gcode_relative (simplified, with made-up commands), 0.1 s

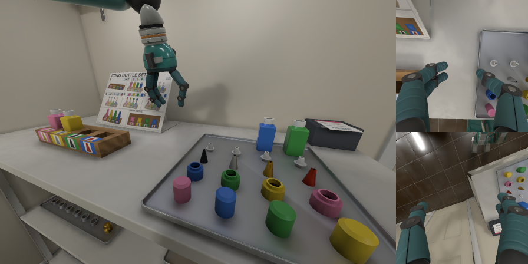R 398 -316 367, 0 0 -100, 0 100 0, 126, tips 0 -75 146, 12 74 147, -12 74 147. L 445 382 157, 28 9 -95, 30 -95 0, 53, tips 0 36 145, 12 -34 147, -12 -35 147. Base. Head 39 20. Camera 180 59 206, 73 59 -34, 63 -78 0

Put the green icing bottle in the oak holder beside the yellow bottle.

T2 G91 G1 X11.6 Y-20.9 Z-0.6 A0.0 B0.0 C0.0 S53.8
